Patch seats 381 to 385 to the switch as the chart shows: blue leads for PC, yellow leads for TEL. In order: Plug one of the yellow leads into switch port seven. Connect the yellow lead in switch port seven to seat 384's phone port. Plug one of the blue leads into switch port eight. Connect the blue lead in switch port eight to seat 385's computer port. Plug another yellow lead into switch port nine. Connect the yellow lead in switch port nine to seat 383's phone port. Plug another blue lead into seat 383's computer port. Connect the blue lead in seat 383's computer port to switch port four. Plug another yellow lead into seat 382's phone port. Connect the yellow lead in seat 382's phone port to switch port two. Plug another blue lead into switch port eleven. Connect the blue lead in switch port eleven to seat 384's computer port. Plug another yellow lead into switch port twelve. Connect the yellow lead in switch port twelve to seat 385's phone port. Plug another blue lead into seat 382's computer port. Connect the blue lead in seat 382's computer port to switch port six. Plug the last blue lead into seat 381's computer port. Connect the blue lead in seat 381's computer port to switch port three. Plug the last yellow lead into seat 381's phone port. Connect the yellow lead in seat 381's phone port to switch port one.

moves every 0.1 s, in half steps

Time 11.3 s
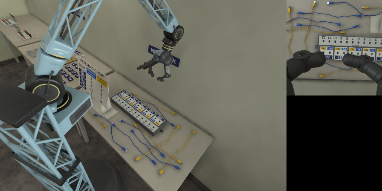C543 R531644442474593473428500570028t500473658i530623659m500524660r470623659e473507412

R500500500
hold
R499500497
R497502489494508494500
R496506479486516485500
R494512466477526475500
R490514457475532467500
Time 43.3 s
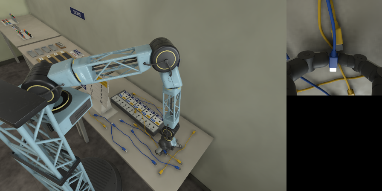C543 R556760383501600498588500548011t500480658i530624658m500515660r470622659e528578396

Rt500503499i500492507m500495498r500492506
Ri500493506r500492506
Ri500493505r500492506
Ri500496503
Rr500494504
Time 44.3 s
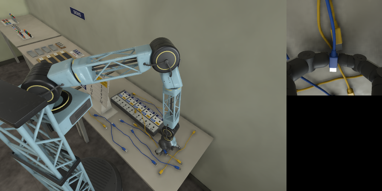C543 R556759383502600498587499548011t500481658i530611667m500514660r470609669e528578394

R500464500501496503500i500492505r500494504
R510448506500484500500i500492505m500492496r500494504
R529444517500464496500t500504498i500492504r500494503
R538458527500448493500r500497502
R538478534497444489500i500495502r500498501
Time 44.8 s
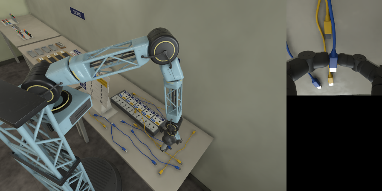C543 R562748386506600500570496572010t500481658i530599674m500514660r470601674e525568394

R529496538495444488500i500496502r500497501
R518510541493446489500r500499500
R506520545493446489500i500497501r500498500
R500526548493444492500r500497501
R497532549493446492500
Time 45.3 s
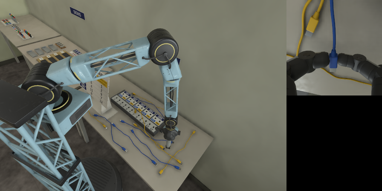C543 R566752398515599499525497597010t500481657i530594676m500514660r470597675e525571397

R497542549494448490500
R498540538495462493500
R499532518498482496500
R499526502
R496522500
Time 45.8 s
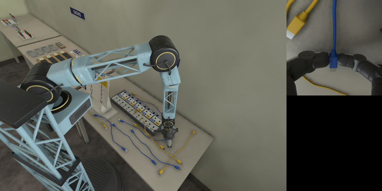C543 R566758404519598504503495600010t500481657i530602672m500514660r470596676e527577396

Ri500495503r500498501
hold
hold
Rt500502499i500497502m500496498r500500499
Rt500499500i500499500m500499500r500501499
Rm500501500
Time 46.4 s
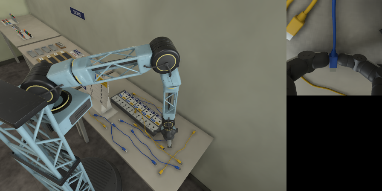C543 R566759404519598505503494600011t500480658i530604671m500515661r470595676e528578394

Rt500499500i500498501
Rt500499500m500501500r500501500
R496510500t500499500m500501500
Rt500495500i500498502m500505499r500502499
Rt500492500i500507496m500509499r500514493
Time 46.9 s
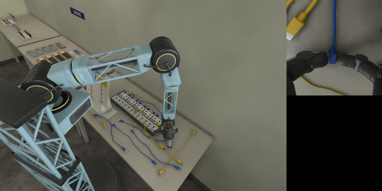C543 R566759404519598504503495600018t500477658i530606670m500518660r470597675e528578394

Rt500494500i500514491r500520488
Rt500497500i500515490m500505500r500519488
Rt500501500i500515490r500515489
R493508508t500501500i500515489r500510492
Ri500515489r500507494
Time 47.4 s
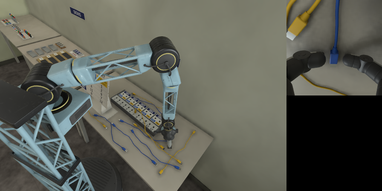C543 R566759403519598503503496600027t500474657i530611667m500524660r470621659e528578396

Ri500516488
R494508510i500517486
Ri500521482r500501499
Ri500522479
Ri500524477
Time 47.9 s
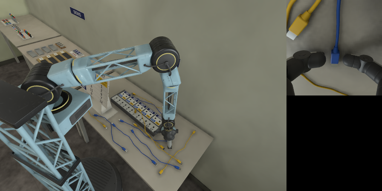C543 R567759403519598503504496600027t500474658i530614666m500524660r470624657e528578396

Ri500525476
Ri500525475
hold
R491494516i500525474
R490472517i500526473
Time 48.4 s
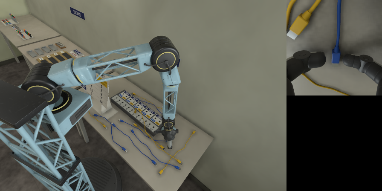C543 R567759402520598501505498600027t500474658i530617664m500524660r470624657e527578398

R493452508498506503500i500526472
R498442487505522507500i500527471
R508444470510536511500i500528469
R514454457513542514500i500521473
R515464455512546514500i500497503e497474466
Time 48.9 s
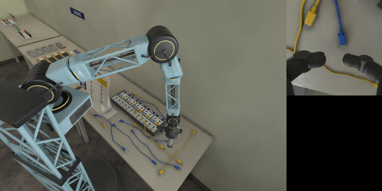C543 R568746396512599501532495595027t500474658i530636645m500524660r470624657e524568396

R509468461510548515500i500491509e496480484
R485476478505544515500i500490511e492482509
R456486493499538513500i500493507e486484543
R429502510493528512500e485494565
R415516518490520508500e487502566
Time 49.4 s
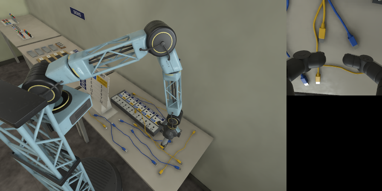C543 R558743394502600500562499578027t500474658i530624657m500524660r470624657e522564401

R425530514493516505500e495514544
R448540509498512503500
R474534505501508503500
R492518502
R498504503
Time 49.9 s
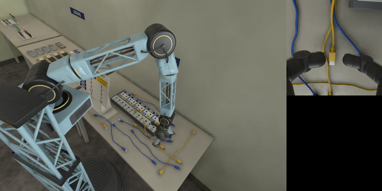C543 R549750395500600498569502573027t500474658i530624657m500524660r470624657e523568405

hold
hold
R507514492501502498500
R511528485
R509542484501504498500
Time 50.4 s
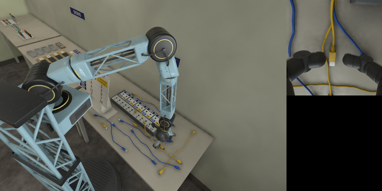C543 R550754394500600498569501572027t500474658i530624657m500524660r470624657e524571403

R508546491502504497500
R503536495
R500522496
hold
hold
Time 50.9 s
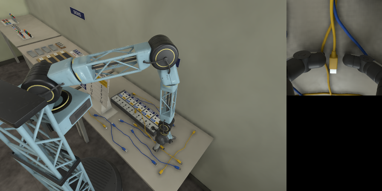C543 R551760393501600499570500571027t500474657i530624657m500524660r470624657e527577399

R502502501m500499500
R502500501t500499501m500495500
R500500500
Rt500499501m500495500
Rm500495500
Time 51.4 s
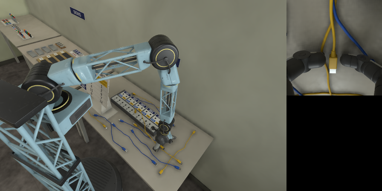C543 R551760393501600499570500571022t500474657i530624657m500519660r470624657e527577399

Rm500495500
Rm500495500
Rm500495500
Rm500495500
Rm500495500
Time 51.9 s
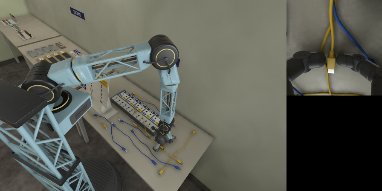C543 R551760393501600499570500571015t500474657i530624657m500512660r470624657e527577399

Rm500495500
Rm500495500
Rt500502501i500499501m500499500r500500501
Rt500503501i500498502r500498502
Ri500497503m500499499r500497503
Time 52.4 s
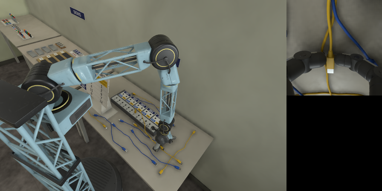C543 R551760393501600499570500571012t500475657i530624658m500510661r470624658e527577399

Rt500503500r500496503
Ri500499501
R502502501
R502502501498500496500
R502502501494500490500
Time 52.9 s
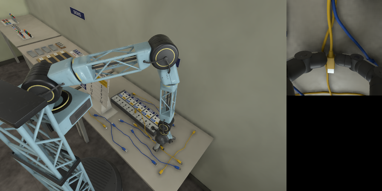C543 R551760392503600498571500571011t500476657i530622660m500510661r470620660e527577399

R501502503488498481500
R500502500479500472500
R500502500475500464500
R499504502473500463500
R498504499475500464500e486534575
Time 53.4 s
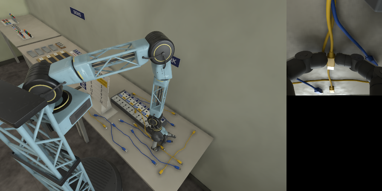C543 R551760392528594479570495572010t500477656i530622659m500511661r470620660e524579411

R500504500477500468500
R503504499484500477500
R501504498491500488500
hold
R501504498
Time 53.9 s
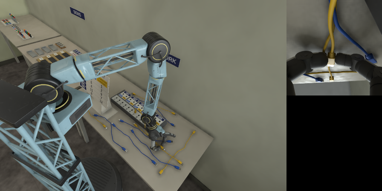C543 R551759392540587471569492572010t500478656i530622659m500511661r470620660e522584422

hold
hold
R502506501
R502510501t500504500i500499501m500491495r500499501
R501510498t500509497i500497503m500483490r500496504e506510490
Rt500515494i500493505m500475483r500493505e505508491
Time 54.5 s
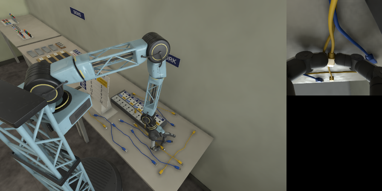C543 R551760392541586471569492572009t500478655i530623659m500510660r470620661e522584422

R502508501t500516494i500490508m500474482r500492506
Ri500492506r500492506
Ri500492506r500492505
Rt500516493i500492506m500473481r500492505
Rr500492505
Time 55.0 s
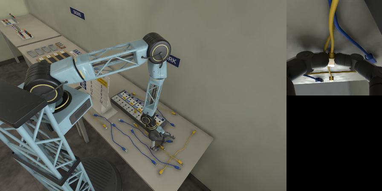C543 R552760392541587471569491572008t500479656i530620661m500510661r470607670e522584420

Ri500492506r500492505
R501506498r500492504
R500486500
R501460503499500502500
R501438514508504514500i500492505r500497501
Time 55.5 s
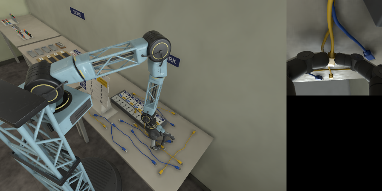C543 R552756393541587472569491572007t500480656i530613666m500510661r470597675e521580421

R496430527517506526500i500492505
R494430543525506533500t500516492i500492505
R491434555528504535500i500492505
R488442567533504535500i500492505m500472480
R484454579536502537500
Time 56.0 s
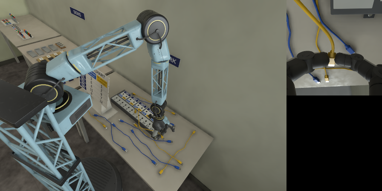C543 R549739405515598491573495568007t500480657i530602673m500510661r470595676e515558417

R482466587540502539500e496476475
R480472593541502540500e507496472
R477478595541502540500
R477480591540500542500
R477480584540498542500
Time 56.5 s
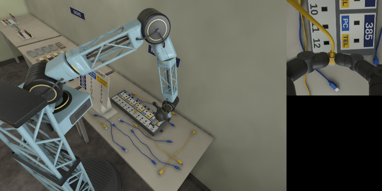C543 R543732429481595524575498566007t500480657i530599675m500510662r470595676e517557411

R479480580540498542500
R477482575539498544500
R479488569539496544500
R481500565541496540500
R482512559542498539500e539618460
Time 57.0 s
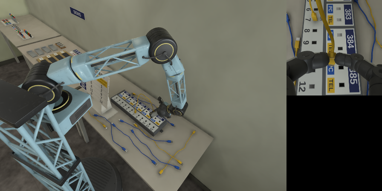C543 R537728449449569551573503569007t500480657i530598675m500510662r470595676e526575401

R485526549543500534500e532630473
R486536543540502530500
R488546528527502521500
R494554510513502510500
R499542502
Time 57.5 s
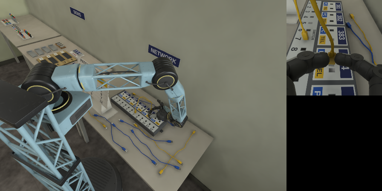C543 R534737458437541565572500569007t500480657i530598675m500510662r470595676e531604396

hold
R499502502
hold
hold
hold
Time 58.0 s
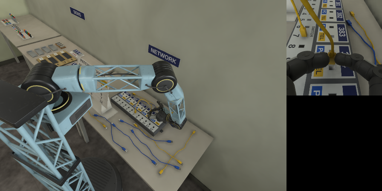C543 R533740458437541566572500569007t500480657i530598675m500510662r470595676e531606395

R500502500499496495500
R502504501498492492500
R501506503496490491500
R502508501494492490500
R500508500
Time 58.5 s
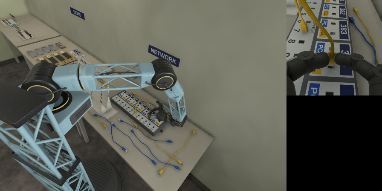C543 R534741459436546561568498573007t500480657i530598675m500510662r470595676e531605399

R500506500499498497500
R499508502
R498508503
R495510504
R495512504
